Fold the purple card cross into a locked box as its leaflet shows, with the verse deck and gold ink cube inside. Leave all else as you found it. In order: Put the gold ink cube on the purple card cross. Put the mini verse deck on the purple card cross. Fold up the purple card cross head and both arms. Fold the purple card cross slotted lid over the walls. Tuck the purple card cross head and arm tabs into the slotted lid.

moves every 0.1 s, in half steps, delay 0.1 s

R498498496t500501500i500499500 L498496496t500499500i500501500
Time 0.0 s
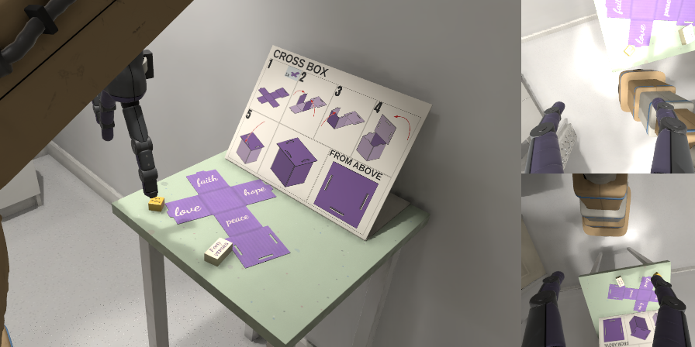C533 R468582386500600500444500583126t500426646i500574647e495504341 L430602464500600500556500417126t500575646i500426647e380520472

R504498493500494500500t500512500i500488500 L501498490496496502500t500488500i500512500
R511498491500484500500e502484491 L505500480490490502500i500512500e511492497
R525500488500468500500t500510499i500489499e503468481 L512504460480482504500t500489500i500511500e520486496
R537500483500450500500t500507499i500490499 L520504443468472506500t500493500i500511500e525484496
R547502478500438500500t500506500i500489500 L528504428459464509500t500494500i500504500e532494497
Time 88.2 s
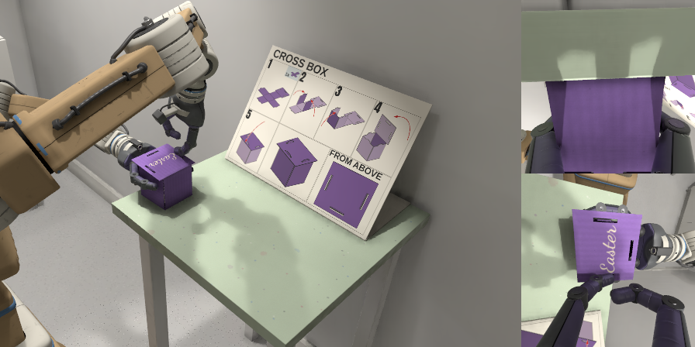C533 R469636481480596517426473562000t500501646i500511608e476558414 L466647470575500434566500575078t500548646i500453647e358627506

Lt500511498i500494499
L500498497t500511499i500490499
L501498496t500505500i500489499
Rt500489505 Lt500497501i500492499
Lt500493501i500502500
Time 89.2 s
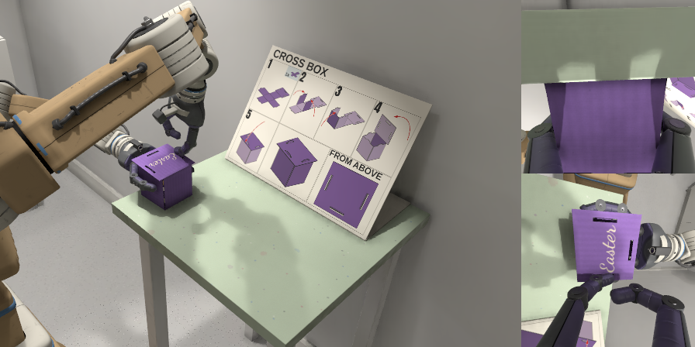C533 R469636481480596517426473561000t500501646i500511608e476558414 L467647470575500434566500575084t500548646i500447646e358627506

Lt500503499i500502500
Lt500503500i500503500
L501496496t500496501i500508501
L503498494t500496501i500509501
Rt500488505 Lt500494500i500509500
Lt500493500i500508500
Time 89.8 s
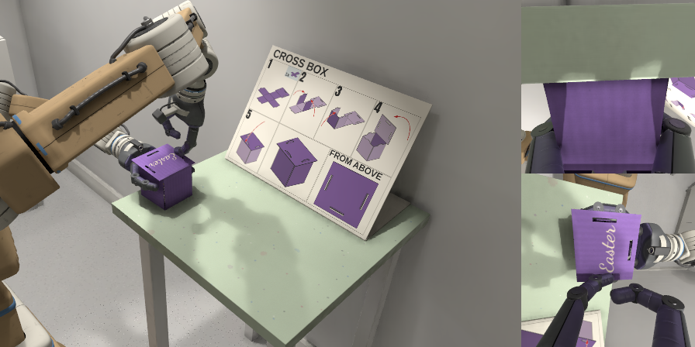C533 R469636481480596517426473561000t500500646i500511608e476558414 L467647470575500434566500575078t500549646i500454647e359627506

Lt500491499i500509499
Lt500489499i500511499
Li500512499
Lt500488500i500514499
hold
Lt500487499i500516498
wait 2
R498500496
R497494494
R492496488 L499496499
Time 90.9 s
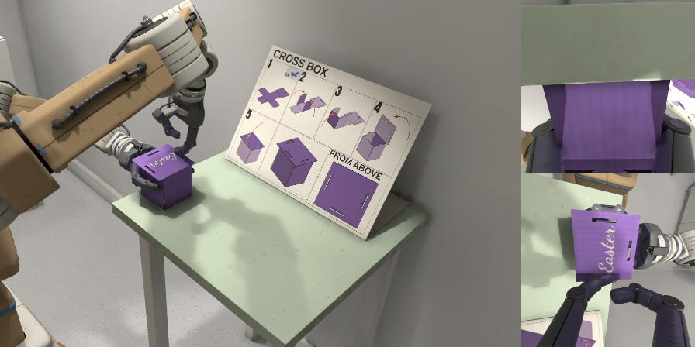C533 R469636481480596517426473561000t500498647i500511608e476558414 L467647469575500434566500575075t500547646i500455646e359627506

R487498482
R481502477t500493503
R478504477t500495503
R484502485t500498501
R490500491t500501500
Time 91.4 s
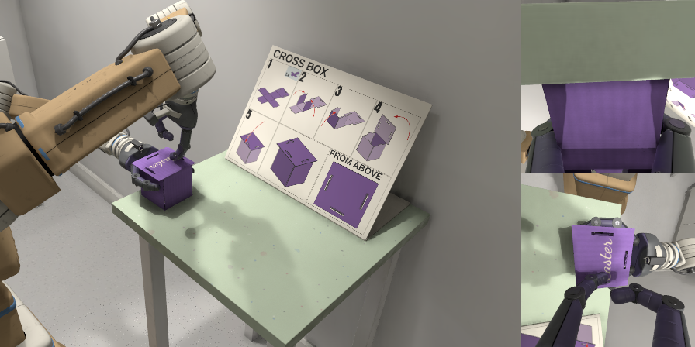C533 R465635478480596517426474562002t500492650i500511608e479557411 L467647469575500434566500575075t500547646i500455646e359627506

Rt500503499
Rt500504498
Rt500504498
R499498499t500504498
Rt500504498
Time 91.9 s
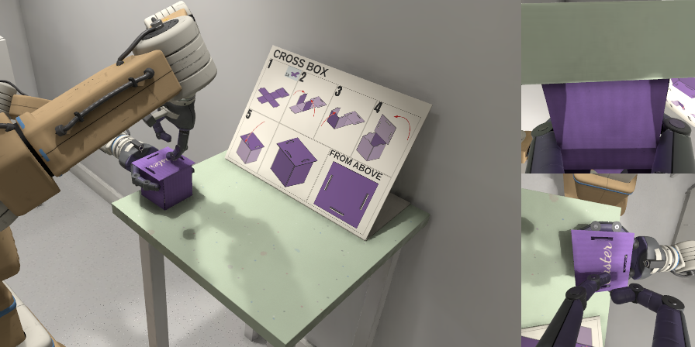C533 R465636477480596517426474562000t500497648i500511608e480557410 L467647469575500434566500575075t500547646i500455646e359627506

hold
hold
R497504494
R497508494
R497512494
R496510496
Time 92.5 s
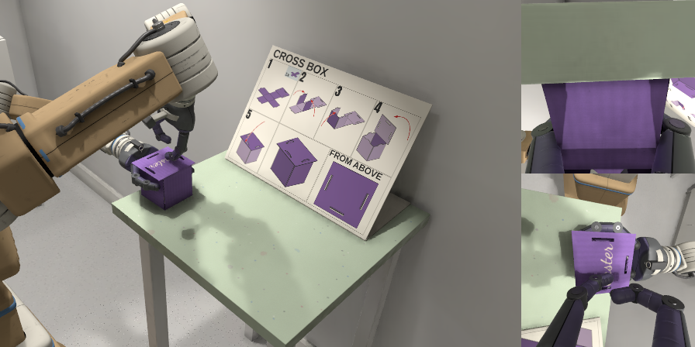C533 R465637477480596517426474562000t500500646i500511608e480558410 L467647469575500434566500575075t500547646i500455646e359627506

R496508496
R497506497
Rt500497502
Rt500495503
R497504497
Rt500494503
Rt500493504 Lt500508499i500490500
Lt500510499i500485499
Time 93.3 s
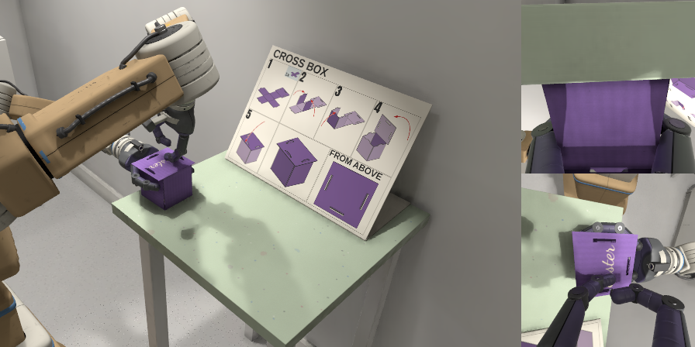C533 R465638476480596517426474562000t500503644i500511608e481559410 L467647469575500434566500575075t500547646i500455646e359627506

Rt500492504 Lt500510499i500485498
Rt500491505 Lt500508499i500485497
L499498499t500503500i500494500
Rt500490505 Lt500500501i500498501
Rt500490505 Li500501502
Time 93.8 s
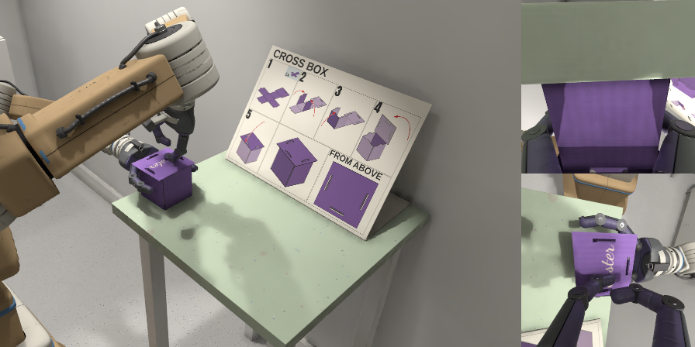C533 R465638477480596517426473562000t500503645i500511608e481559410 L467647469575500434566500575105t500559645i500436645e359627506

Rt500489505 Lt500500501
Lt500502501
Rt500489506 Lt500503500
Rt500488506 Lt500504500
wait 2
R496502499t500487506 L494498503
R494498500 L488496508500498500500
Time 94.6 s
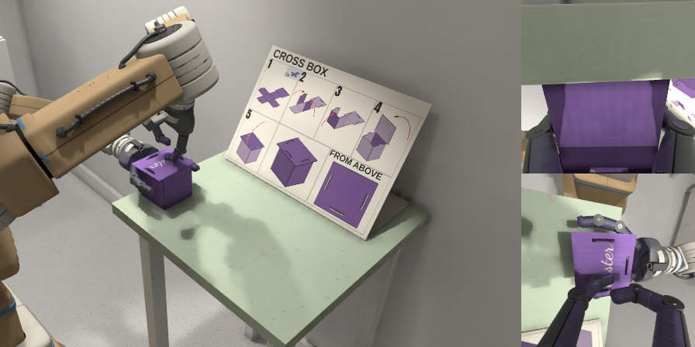C533 R464638477480596517426473562000t500502645i500511608e481559410 L467647469575500434566500575108t500563646i500437646e359627506

R492494503 L477496517
R492492503 L467496527500496500500e468510511
R494486500 L452496540
R498478496t500493503 L438494549
R505464488501500501500t500498501e498476487 L427494558
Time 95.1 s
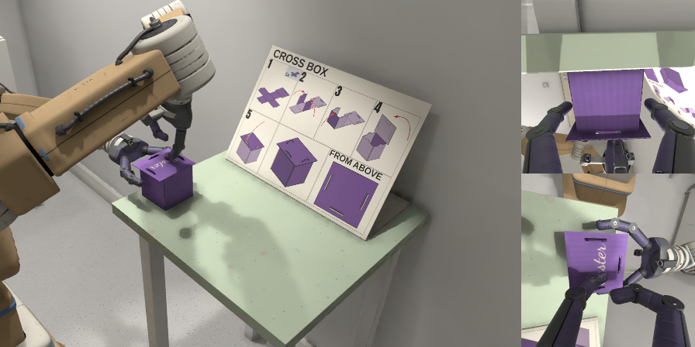C533 R463635478480596517426474562004t500491651i500511608e479558411 L459647477577500436564501577108t500563646i500437646e351629509

R513450477t500508496 L421494563
R528444461504500504500t500510495 L421494563
R535442450505500507500t500508496 L429492557
R540448445505500507500t500504498 L448494542
R537454447505500507500 L464496527
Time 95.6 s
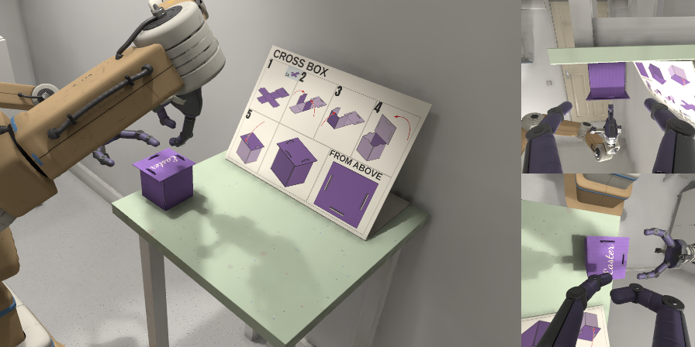C533 R469623470477595520427469561000t500499647i500511608e483551401 L440646493577501436564501577108t500563646i500437646e334626517

R531464458503500506500 L481496512
R519476474502500504500 L493496502
R508486486
R501494493 L499498499
hold
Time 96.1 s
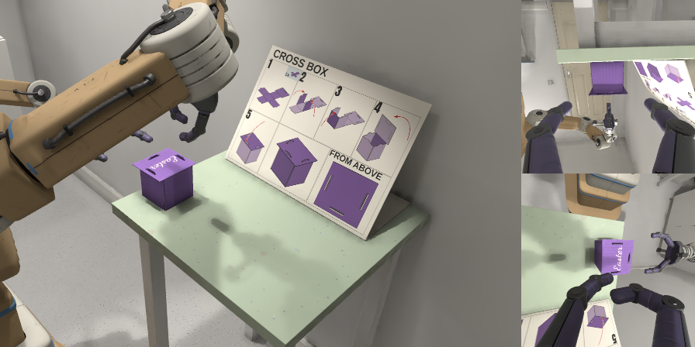C533 R475616463473594522428465560000t500500646i500511608e487548391 L436646495577500436564501577108t500563646i500437646e330625518

hold
hold
hold
hold
hold
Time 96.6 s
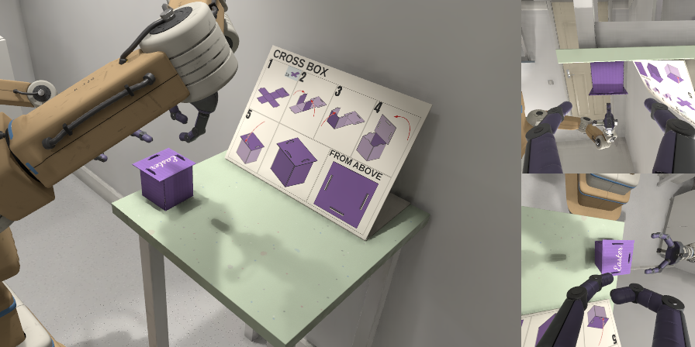C533 R475616463473594522428465560000t500500646i500511608e487548391 L436646495577500436564501577108t500563646i500437646e330625518

hold
hold
hold
hold
hold
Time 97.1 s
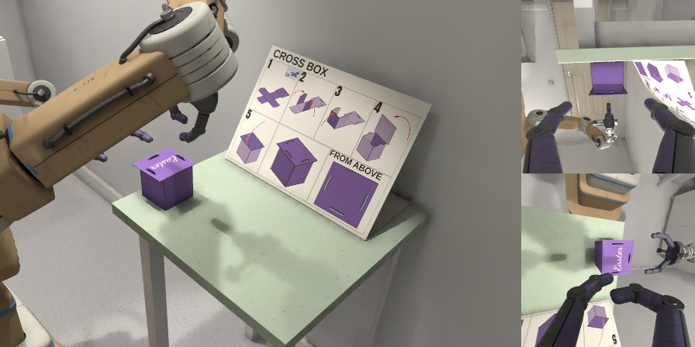C533 R475616463473594522428466560000t500500646i500511608e487548391 L436646495577500436564501577108t500563646i500437646e330625518

done
